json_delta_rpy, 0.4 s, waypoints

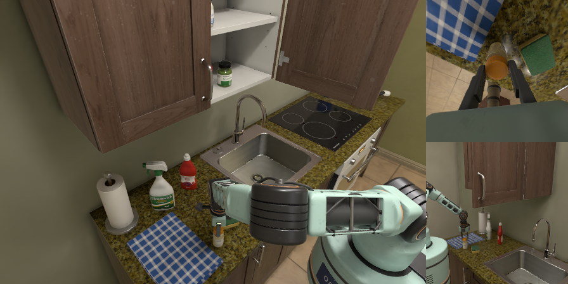R 355 -378 998, 0 -1 -100, -54 -84 0, 38. Camera 671 122 1851, -40 -70 -59, -87 49 1

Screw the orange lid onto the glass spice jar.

{"arm": {"position": {"x": -1.1, "y": 2.7, "z": -23.3}, "rotation": {"roll": 0.0, "pitch": 0.1, "yaw": -5.3}, "grip": 0.35}}
